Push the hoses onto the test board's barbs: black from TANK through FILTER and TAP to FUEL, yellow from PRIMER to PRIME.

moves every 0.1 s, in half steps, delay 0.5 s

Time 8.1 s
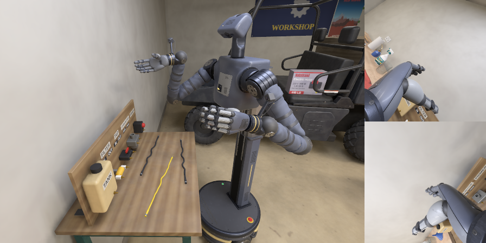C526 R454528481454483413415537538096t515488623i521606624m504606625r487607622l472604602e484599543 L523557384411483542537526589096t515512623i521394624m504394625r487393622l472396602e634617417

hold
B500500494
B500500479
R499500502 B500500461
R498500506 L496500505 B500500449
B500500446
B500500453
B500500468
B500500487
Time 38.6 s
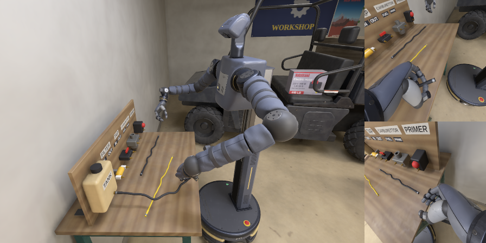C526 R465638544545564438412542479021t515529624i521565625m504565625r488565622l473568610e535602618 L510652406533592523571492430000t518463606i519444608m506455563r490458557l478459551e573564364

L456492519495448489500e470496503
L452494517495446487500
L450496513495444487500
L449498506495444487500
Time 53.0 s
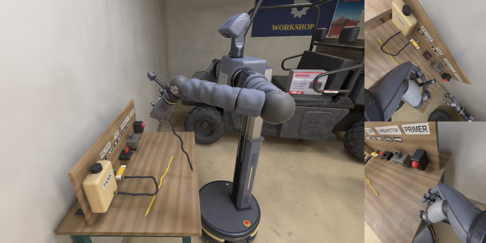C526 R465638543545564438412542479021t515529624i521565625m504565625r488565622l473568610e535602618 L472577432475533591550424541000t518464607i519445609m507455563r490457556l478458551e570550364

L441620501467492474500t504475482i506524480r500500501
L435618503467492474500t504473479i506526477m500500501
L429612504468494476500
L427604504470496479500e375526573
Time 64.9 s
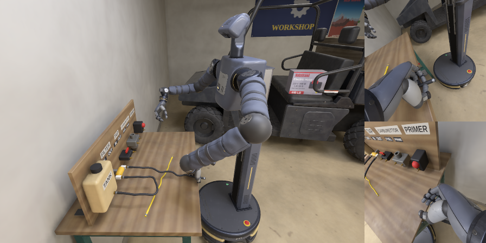C526 R465638543545564438412542479021t515529624i521565625m504565625r488565622l473568610e535602618 L520667418520598499496500400000t518464606i519445608m507456572r490460564l479461558e557567368

L488470551500462480500t502483490i504517489m500500497r500499497l500499498
L485474559500454482500t502480487i504519486m500500497l500499498e494488499
L485476561500448486500t503478485i505521484e496488500
L481476560499446490500t503476483i505523482m500499498r500499499l500499499e498490500
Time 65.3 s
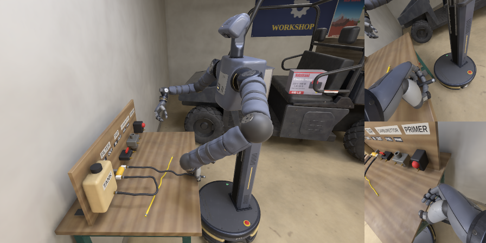C526 R465638543545564438412542479021t515529624i521565625m504565625r488565622l473568610e535602618 L520665419521598500499500400000t518464606i519445608m507456569r490460561l479460555e558566367

L478478556497446492500t504474481i506525479l500499499e496488500
L476482550497450494500r500498499e490486501
L475484543496452496500e485490504
L473486539496454496500e485494504
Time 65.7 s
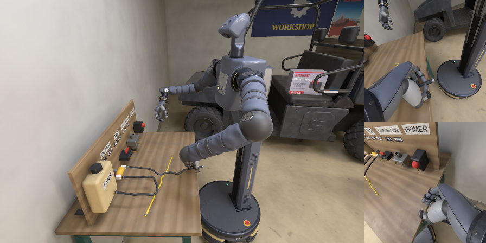C526 R465638543545564438412542479021t515529624i521565625m504565625r488565622l473568610e535602618 L518659429533594507526499403000t518464606i519445608m507456565r490459557l478459552e557565367

L474486533496458496500e490500503
L477488530497460494500t504474481e494512503
L471490529495456493500e498528504
L463490528495452493500t503477484i505523483m500500499r499499499l500500499
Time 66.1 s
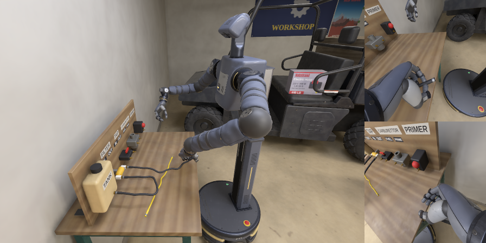C526 R465638543545564438412542479021t515529624i521565625m504565625r488565622l473568610e535602618 L514654442534592519561494421000t518464606i519445608m507455563r490458556l478458551e555562367

L457490525495448493500t502481488i504520487m500499498l500499499
L455492523493446491500t503479487i505521486m500500499
L452492519493444489500t503477484i505523483
L450492515495444489500t504474481i506525480l501501500
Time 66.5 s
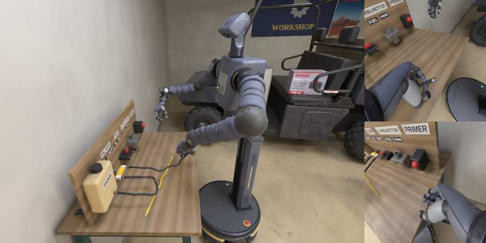C526 R465638544545564438412542479021t515529624i521565625m504565625r488565622l473568610e535602618 L508651450530592526582489444000t518464606i519445608m507455563r490457556l478458551e553562368

L451494509497444488500m500500501
L449496504497446488500t503478485i505522484m499500500e455514527
L447498502498446486500t502482489i504519488m500499499r500499499l500499499
L446498498500446486500t501486492i503515491
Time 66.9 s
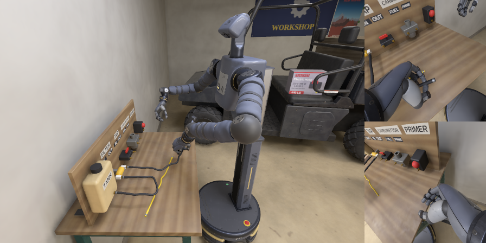C526 R465638543545564438412542479021t515529624i521565625m504565625r488565622l473568610e535602618 L499649456524591532596482478000t518464606i519445608m507454561r490456555l478457550e549570371

L448500494502448484500i503514491
L447500488504448484500m500501501r500501500l500501501
L447500484506448485500r500501501
L448502480506448485500l501501501
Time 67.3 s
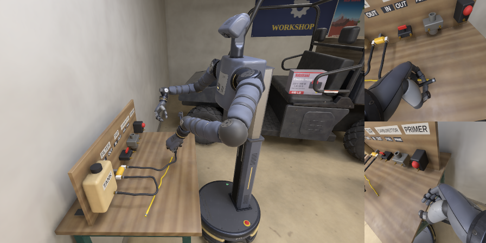C526 R465638543545564438412542479021t515529624i521565625m504565625r488565622l473568610e535602618 L488648459518590539595473519000t518464606i519445608m507455562r490456555l478458550e541575376

L446504476508448487500e478502518
L447504470510448487500e482500514
L447502466511448487500e487504513
L448504462513448489500i503515490e491506511
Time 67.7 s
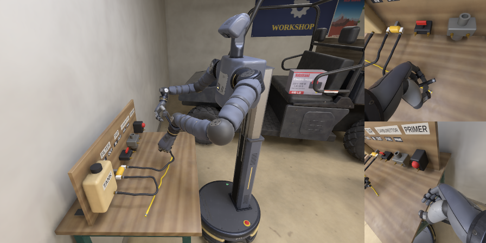C526 R465638544545564438412542479021t515529624i521565625m504565625r488565622l473568610e535602618 L476647458511588546576463553000t518464607i519445609m507454561r490456554l478457549e533578382

L448504460515450492500t502482489i504518488e493506509
L451506456515450492500t503479487i505520486m500500501e495508509
L456506461513458493500t503477484i505522483e493506509
L459502469511468495500t504475482i506524481
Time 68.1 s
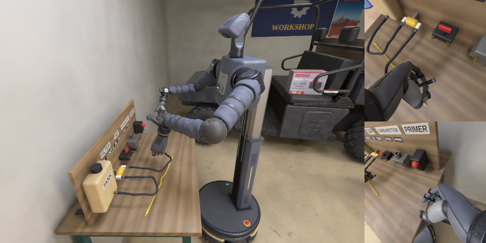C526 R465639544545564438412542479021t515529624i521565625m504565625r488565622l473568610e535602618 L464648453501584554545452575000t518464607i519445609m507455562r490457556l478458550e528579387

L466500480508480499500
L475500489504490500500t503478486i505521485m500500499
L484500496500496500500t503479487i505520486
L490498499500498500500t502483490i504517489m500499499r500499499l500499500
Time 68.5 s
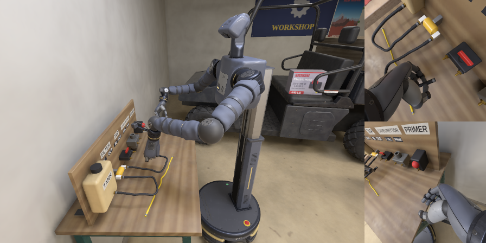C526 R465638544545564438412542479021t515529624i521565625m504565625r488565622l473568610e535602618 L452649445485578560511441580000t518464606i519445608m507455562r490457556l478458550e526581389

L494500499t502486492i503514491
hold
Lm500500501
Lr500500501l501501500
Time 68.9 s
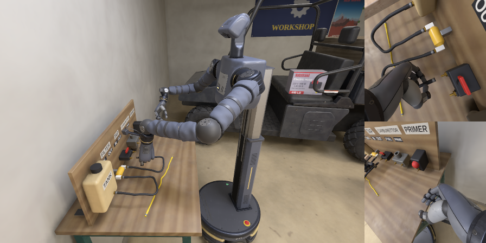C526 R465639543545564438412542479021t515529624i521565625m504565625r488565622l473568610e535602618 L445649440476575562496436577000t518464606i519445608m507455563r490457556l478458550e524582391

hold
L500502498500502504500
L498504498501502510500
L496504498500502514500
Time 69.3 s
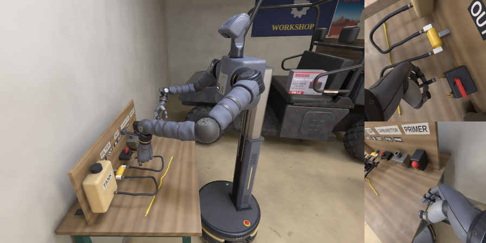C526 R465638544545564438412542479021t515529624i521565625m504565625r488565622l473568610e535602618 L443649440476575561495436577000t518465607i519445609m507454562r490456555l478457550e523582392

L494504497500502514500
L494504499501502510500
L494502499
L494498499500500500500
L492498501
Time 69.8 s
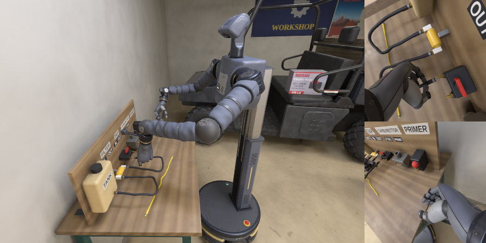C526 R465639544545564438412542479021t515529624i521565625m504565625r488565622l473568610e535602618 L443650440474574562498436577000t518465607i519445609m507454563r490456556l478458550e524582392

L490500501
L490500499
L490498499t502485492i503515491
L486498500t502482489i504517488
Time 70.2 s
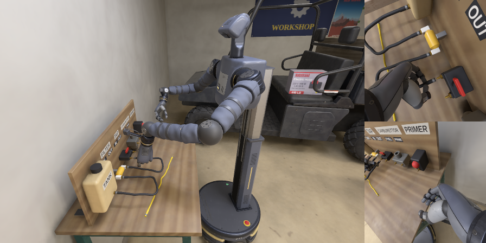C526 R465638543545564438412542479021t515529624i521565625m504565625r488565622l473568610e535602618 L441650440469572562504436576000t518465607i519445609m507454563r490456556l478458550e526583391

L480498502t503479487i505520486
L478498502t503477485i505522484
L475498503t504475482i506524481
L470498503t504473480i506525479
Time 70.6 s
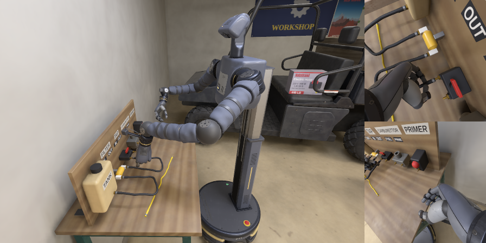C526 R465638544545564438412542479021t515529624i521565625m504565625r488565622l473568610e535602618 L440650440469572562503436576000t518465607i519445608m507454563r490456556l478458550e524584392

hold
L478496502t504473481
hold
hold
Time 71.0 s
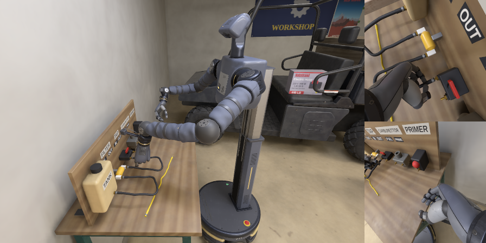C526 R465638543545565438412542479021t515529624i521565625m504565625r488565622l473568610e535602618 L438650440469572562503436577000t518464606i519445608m507454563r490456556l478458550e523584393

L488498501
L494498499
L498498498
L502498498
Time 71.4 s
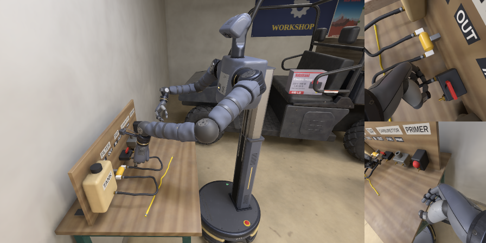C526 R466638543545565439412542479021t515529624i521565625m504565625r488565622l473568610e535602618 L437650440469572562503436577000t518464606i519445608m507454563r490456556l478458550e522584395

L502498498
Lr500501500l500500501
Lt502480488i504519487m500501503r500501501
L500498498t501494496i501503495m500501506r500503504l501502505e498492498
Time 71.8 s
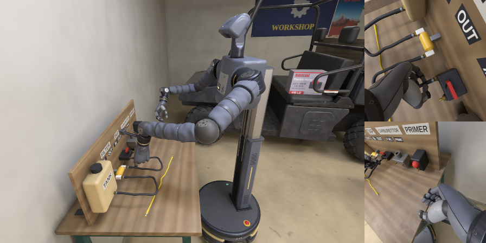C526 R465638543545564438412542479021t515529624i521565625m504565625r488565622l473568610e535602618 L437650440469572562503436577000t518464606i519445608m507454563r490456556l478458550e523584394

Lt500506500i499492499m500502509r500501506l501502507
Lt500508500i499490499m500500505r500501505l501502507
L500500498t500509501i499490500m499499504r500501503
Lt500505501i499495501m500500502r500500502
Lt500501500m500501504r500500502l500500501
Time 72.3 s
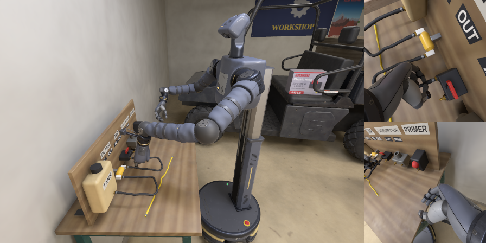C526 R465638544545564438412542479021t515529624i521565625m504565625r488565622l473568610e535602618 L437650440469572562503436576000t518464606i519445608m507455563r490457556l478458551e523584393

Lt500499500i500501500r500500502l500500501
Li500501500r500500502
L500500500
Lr500501501
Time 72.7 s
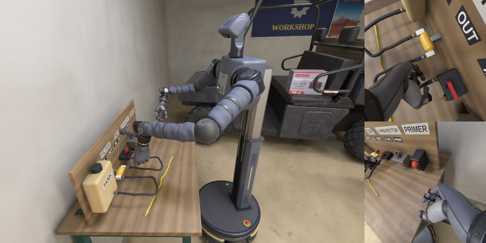C526 R465638544545564438412542479021t515529624i521565625m504565625r488565622l473568610e535602618 L437650440469572562503436577010t518471606i518436607m506456571r490459562l479461558e523583393

Lr500501501
hold
hold
L502494498
L505488494
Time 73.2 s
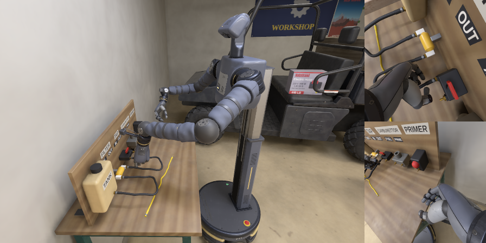C526 R465638543545564438412542479021t515529624i521565625m504565625r488565622l473568610e535602618 L437650440469572562503436576011t518472606i517434608m507457575r490459565l479461559e523583393

L511478489498502502500
L517468488496506504500
L525456491493512509500
L534448500489520513500
L541442513484528518500
L544440523481534524500
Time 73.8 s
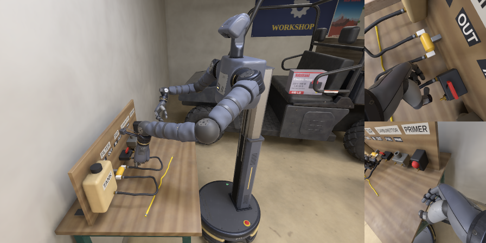C526 R465639543545564438412542479021t515529624i521565625m504565625r488565622l473568610e535602618 L438649439469572562503436576011t518471607i517434608m507457575r490460566l479461559e523583392

L545438527481536526500e530468467
L545436527483536528500
L545436527486536531500
L545440527488538531500
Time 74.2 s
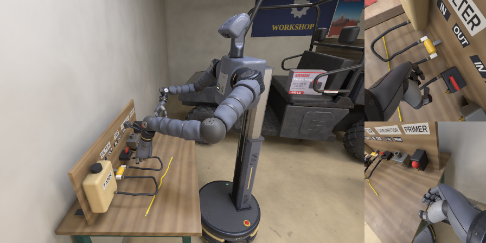C526 R465638543546564438412542479021t515529624i521565625m504565625r488565622l473568610e535602618 L443640438470574560514441579011t518471607i517434608m507457575r490460566l479461559e528579386

L543444525490538531500
L540450525494538534500
L536458522498536534500
L532466520500536532500
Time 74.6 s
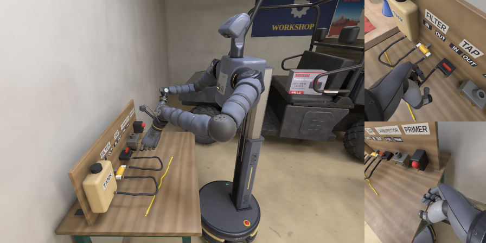C526 R465638544545564438412542479021t515529624i521565625m504565625r488565622l473568610e535602618 L453626443471576557545458579011t518471607i517434608m507457575r490460566l479461559e535573379

L524474515501532528500
L517482510501526524500
L509490505502520518500
L506496503503512510500
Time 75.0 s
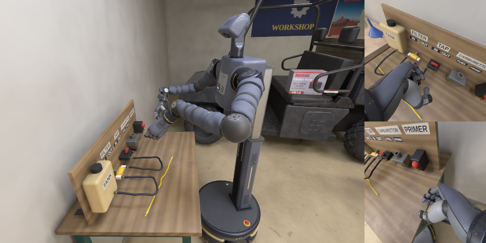C526 R465638543546564438412542479021t515529624i521565625m504565625r488565622l473568610e535602618 L462614449469573560573478564011t518471607i517434608m507457575r490460566l479461559e545570372

hold
hold
L500500500500500500500
hold
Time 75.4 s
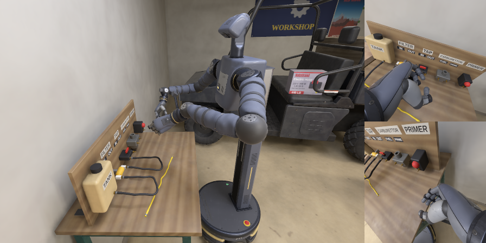C526 R465638543545564438412542479021t515529624i521565625m504565625r488565622l473568610e535602618 L468608453469567568589496545011t518471607i517434608m507457575r490460566l479461559e555569368

R500498500
R500490500e500492500 L500490500e498484500
R500472500e500474500 L500474500e498468500
R500458500e500460500 L500458500e500458500
R502452500e500456500 L502452500e502456500
R502454500e500458500 L502454500e500456500
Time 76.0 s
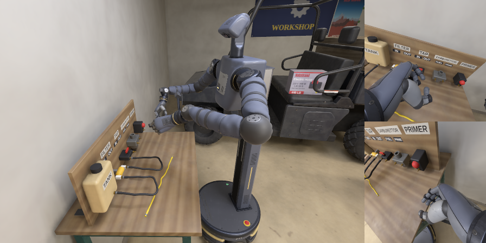C526 R465638543545564438412542479021t515529624i521565625m504565625r488565622l473568610e535602618 L469607453469565570592500540011t518471607i517434608m507457575r490460566l479461559e557568368

R500466500e500462498 L502466500e500460500
R498482500e500476498 L500482500e500476500
hold
hold
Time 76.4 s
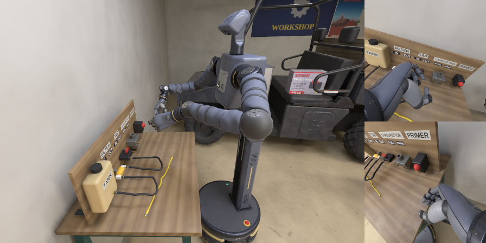C526 R465633543545564438412542479021t515529624i521565625m504565625r488565622l473568610e535597618 L468602453469564570592500540011t518471607i517434608m507457575r490460566l479461559e557563368

hold
hold
hold
R502498502
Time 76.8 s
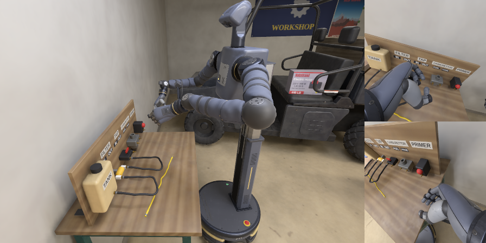C526 R465625544545564438412542479021t515529624i521565625m504565625r488565622l473568610e535589618 L469594453469565570592500540011t518471607i517434608m507457575r490460566l479461559e557555368

R501494506504500500500
R502490514508498499500
R504484523512498499500e492468519
R504478533516498498500e491454527
R507472545522498498500e490446531
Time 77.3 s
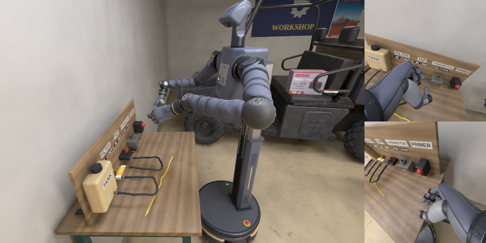C526 R465625543545564438412542479021t515529624i521565625m504565625r488565622l473568610e535589618 L469594453469565570592500540011t518471607i517434608m507457575r490460566l479461559e557555368

R512468556527498497500e494436536
R515464566531500495500e500426538
R520458577533504496500e506420537
R526452587537508496500e516410538
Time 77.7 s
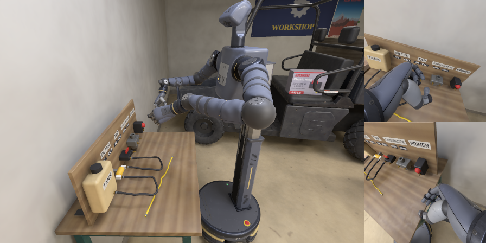C526 R465623547546568444412544481021t515529624i521565625m504565625r488565622l473568610e534585620 L469594453469565570592500540011t518471607i517434608m507457575r490460566l479461559e557555368

R533448596539512494500e526404537
R541444605541516493500e535402532
R550442610541522493500e547402527
R558438613541526493500e562404521
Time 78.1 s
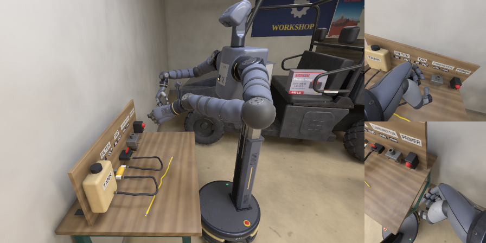C526 R468616561548577459413549491021t515529624i521565625m504565625r488565622l473568610e533572628 L469594453469565570592500540011t518471607i517434608m507457575r490460566l479461559e557555368

R570438611539530492500e571412516
R581438606537534492500e582418507
R589440601533538494500e593430500
R597446589531540493500e593442492
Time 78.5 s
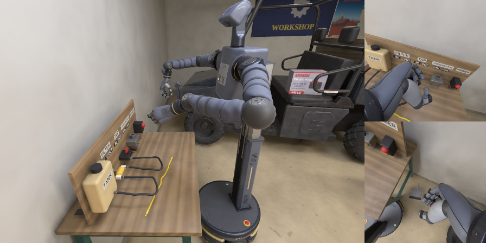C526 R476605583548585478416552515021t515529624i521565625m504565625r488565622l473568610e539551636 L469594453469565570592500540011t518471607i517434608m507457575r490460566l479461559e557555368

R600452578527540493500e592452486
R602460564523540493500e593464482
R599466551519538494500e589474478
R594472539515536496500e585484475
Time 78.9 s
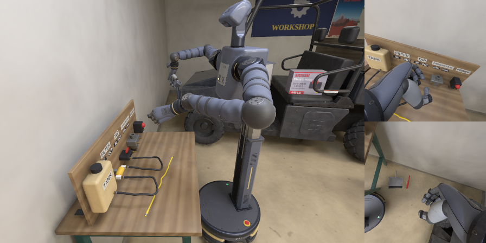C526 R492592608549587491426546549021t515529624i521565625m504565625r488565622l473568610e555531639 L469594453470565570592500540011t518471607i517434608m507457575r490460566l479461559e557555368

R585480528510532497500e575492474
R574486518508528497500e563496475
R563492511506524497500e551500478
R549494508504518496500e540502482
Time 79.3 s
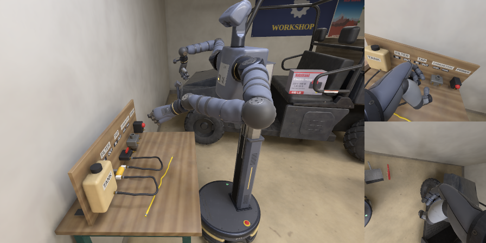C526 R514582624550586492448537577021t515529624i521565625m504565625r488565622l473568610e576520636 L469594453469565570592500540011t518471607i517434608m507457575r490460566l479461559e557555368

R536496504504514496500e527504489
R520498502502508498500e517498492
R508500501e507496495
hold
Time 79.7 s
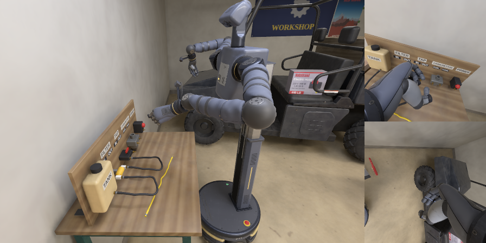C526 R532578629549586487468531590021t515529624i521565625m504565625r488565622l473568610e593517631 L469594453469565570592500540011t518471607i517434608m507457575r490460566l479461559e557555368

R498500500500500500500
hold
R500500500
B496500504
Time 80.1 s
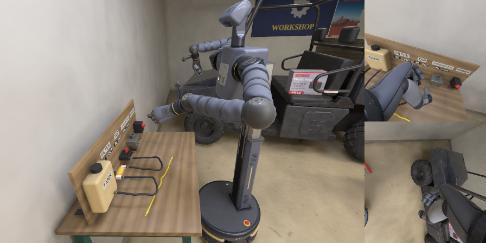C526 R539577630548586485477530593021t515529624i521565625m504565625r488565622l473568610e600518627 L469594453469565570592500540011t518471607i517434608m507457575r490460566l479461559e557555368

B487500511
B475500522
R508498499 B465499531
B455498540
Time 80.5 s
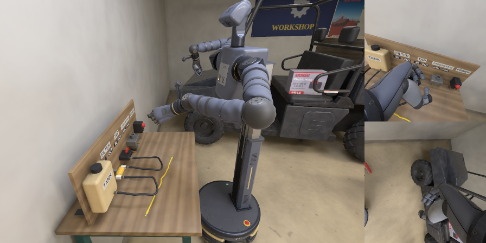C526 R539577630549586485477530593021t515529624i521565625m504565625r488565622l473568610e600517627 L469594453469565570592500540011t518471607i517434608m507457575r490460566l479461559e557555368

L511496498 B447498546
R504500501 B441497550
B437497554
B434497556
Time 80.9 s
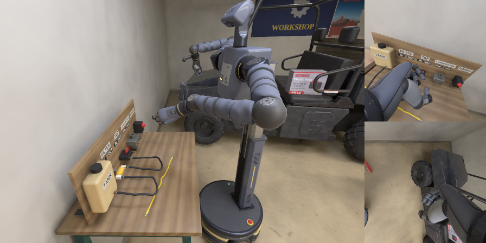C526 R539577629550586487473530592021t515529624i521565625m504565625r488565622l473568610e602517628 L477595449467565569590500544011t518471607i517434608m507457575r490460566l479461559e566555368

B434497556
R501500503 B435496557
B438497554
B442497548
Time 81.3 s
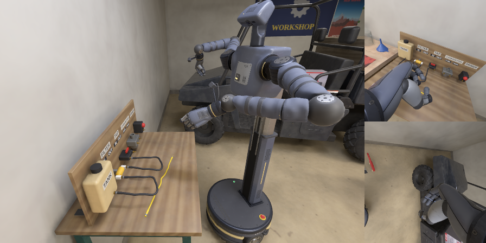C526 R546577625551586494460530587021t515529624i521565625m504565625r488565622l473568610e606517634 L511594438457565563583500556011t518471607i517434608m507457575r490460566l479461559e607555371

B449498543
B458498537
R496502500 B467499527
L492502497 B477499518
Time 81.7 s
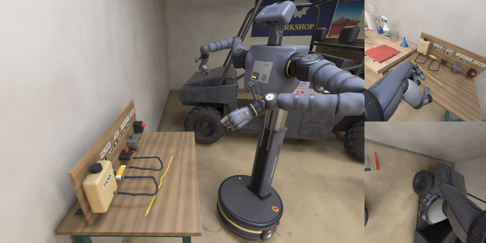C526 R554577622551586503445530578021t515529624i521565625m504565625r488565622l473568610e611517642 L552594432446564555571500570011t518471607i517434608m507457575r490460566l479461559e658555382

R496500499 L491502499 B489499509
B499499503
R494502495 B507499500
B515499500
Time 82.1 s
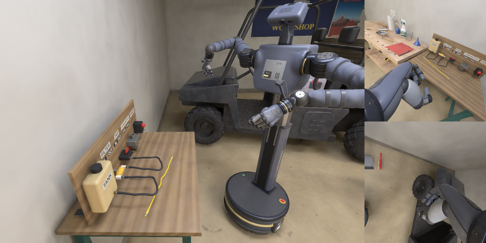C526 R560577622550586509436530571021t515529624i521565625m504565625r488565622l473568610e615517648 L582594433440564547562500578011t518471607i517434608m507457575r490460566l479461559e696555398

B522499500
B527499501
B533500502
B540500502
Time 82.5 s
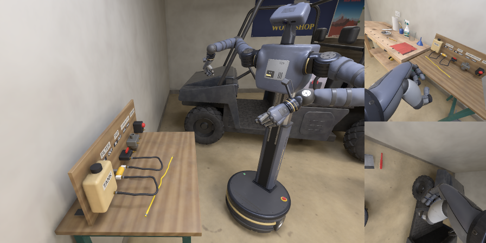C526 R561577623550586510434530569021t515529624i521565625m504565625r488565622l473568610e616517650 L586594434439564546560500580011t518471607i517434608m507457575r490460566l479461559e705555403

B546500499
R495500497 B551500497
B556500497
B560500496
